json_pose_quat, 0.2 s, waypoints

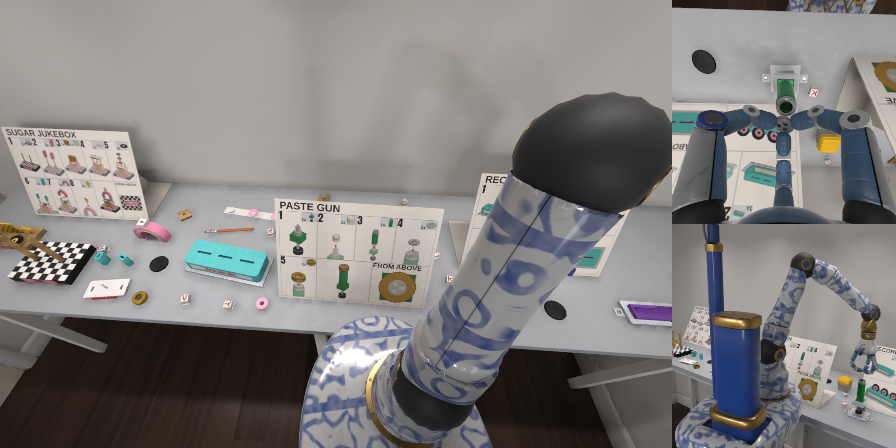R 299 -314 209, 0 0 -100, 62 78 0, 18, tips 0 -17 132, 14 8 131, -15 8 132. Base. Camera 14 143 779, 60 -6 -79, -11 -99 0
{"arm": {"position": [0.299, -0.314, 0.209], "rotation": [0.001, -0.331, -0.944, -0.001], "gripper": 0.018, "thumb": [0.000, -0.017, 0.132], "index": [0.014, 0.008, 0.131], "middle": [-0.015, 0.008, 0.132]}, "base": [0.000, 0.000, 0.000]}

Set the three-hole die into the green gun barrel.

{"arm": {"position": [0.300, -0.312, 0.198], "gripper": 0.003, "thumb": [0.000, -0.015, 0.130], "middle": [-0.012, 0.006, 0.130]}}
